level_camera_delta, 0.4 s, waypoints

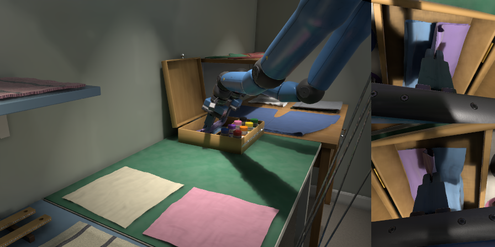R 175 360 1338, -32 93 20, 79 38 -48, 2. L 90 360 1197, -32 93 20, -79 -38 48, 2. Base. Camera 426, 0 27 96, 100 1 0

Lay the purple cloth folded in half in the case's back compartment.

R516509491496500495498 L515509491497500495502 B500500500
